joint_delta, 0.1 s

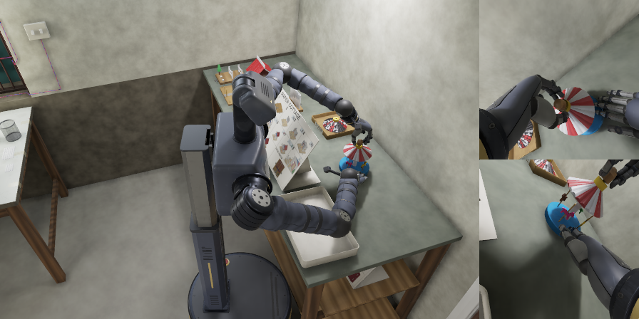R joints 60 -8 -91 62 -132 41 -159, 508 227 3, 3 4 -100, 53 85 6, 30, tips 55 104 74, 27 144 97, 4 153 102, -18 145 97, -40 123 85. L joints 100 69 -112 107 55 -57 66, 560 367 167, 0 0 -100, -97 -24 0, 33, tips 15 -23 124, 23 -71 125, 6 -71 125, -10 -40 66, -21 -39 59. Torso joints 719. Base. Camera 64 -945 1273, -3 74 -68, 100 1 -3

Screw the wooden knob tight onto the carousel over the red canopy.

R506489497479531521480485i500500500m500487513r500499501 L501428499486475328766501t500500500i501500500m500500500r500500500l500500500 T496 B500500500
